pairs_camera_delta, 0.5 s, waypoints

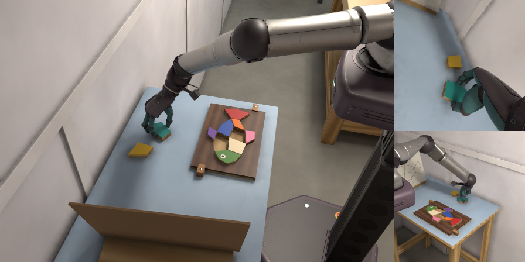R -126 -11 1260, -1 71 71, -84 38 -40, 43, tips 15 19 124, 24 76 125, 6 78 125, -10 40 62, -21 40 56. Base. Camera 909, 1 -71 -71

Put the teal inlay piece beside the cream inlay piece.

position x=+0 y=-8 z=-8 grip=-15 thumb thumb_x=+0 thumb_y=+16 thumb_z=-3 index index_x=-1 index_y=-8 index_z=-1 middle middle_x=+0 middle_y=-10 middle_z=-2 ring ring_x=+0 ring_y=+1 ring_z=-5 little little_x=+0 little_y=+1 little_z=-3 | base forward=+0 left=+0 turn_left=+0.0
